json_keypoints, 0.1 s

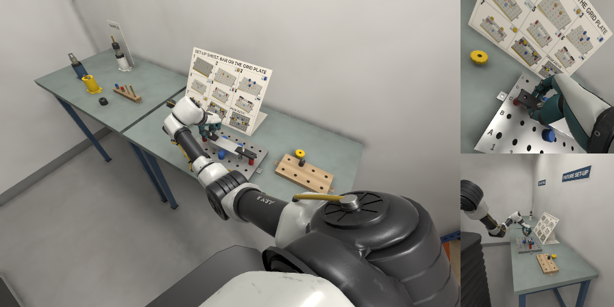R 598 -322 85, 0 0 -100, 36 -93 0, 26, tips 15 25 124, 24 66 126, 7 66 126, -10 43 56, -22 42 51. Base. Head -35 50. Camera 56 -48 679, 52 -37 -77, -58 -81 0
{"arm": {"points": [597.6, -322.6, 205.0, 589.3, -300.5, 85.0, 606.0, -343.8, 84.9], "thumb": [14.8, 24.9, 124.3], "index": [24.2, 66.4, 125.7], "middle": [6.7, 66.5, 125.6], "ring": [-10.1, 43.2, 55.8], "little": [-22.0, 41.7, 51.2]}, "base": [0.0, 0.0, 0.000], "head": [-0.619, 0.879]}

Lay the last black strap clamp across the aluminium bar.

{"arm": {"points": [596.0, -326.6, 221.7, 584.2, -295.4, 101.8, 607.9, -356.7, 101.5], "thumb": [14.8, 13.4, 124.3], "index": [24.2, 79.0, 125.7], "middle": [6.7, 79.5, 125.6], "ring": [-10.1, 40.7, 58.3], "little": [-22.0, 41.2, 53.2]}, "base": [0.1, 0.1, 0.000]}
